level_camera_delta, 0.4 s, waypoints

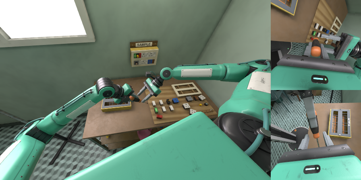R 39 468 346, -65 71 -28, -39 0 92, 50. L -7 452 327, 60 76 26, 69 -65 31, 28. Base. Head -24 49. Camera 715, 0 75 66, 100 0 0

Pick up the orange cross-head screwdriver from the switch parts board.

R526471511500499500500 L500499499500500500472 E501500
